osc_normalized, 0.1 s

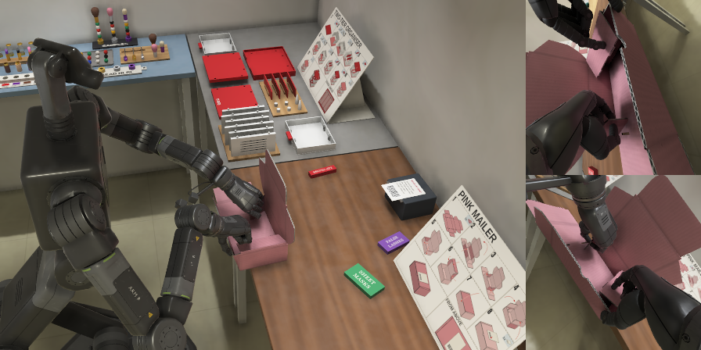R 396 -80 866, 18 -6 -98, 89 43 14, 30, tips 16 17 125, 16 79 127, 6 43 71, -10 40 63, -21 39 57. L 482 79 827, 49 24 -84, -44 90 0, 0, tips 16 -36 107, 19 -50 108, 6 -45 62, -10 -43 56, -22 -42 51. Base. Camera 180 -1197 2088, 19 74 -65, 97 -24 1

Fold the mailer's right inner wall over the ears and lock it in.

[0.000, 0.000, 0.000, 0.000, 0.000, 0.000, -0.08, 0.001, -0.014, -0.001, 0.004, 0.012, 0.000, 0.000, 0.000, 0.000, 0.000, 0.000, 0.000, 0.000, 0.000, 0.000, 0.000, 0.000, 0.000, 0.000, 0.000, 0.000, 1.00, 0.000, 0.000, 0.000, 0.000, 0.000, 0.000, 0.000, 0.000, 0.000, 0.000, 0.000, 0.000, 0.000, 0.000, 0.000, 0.000, 0.000, 0.000]
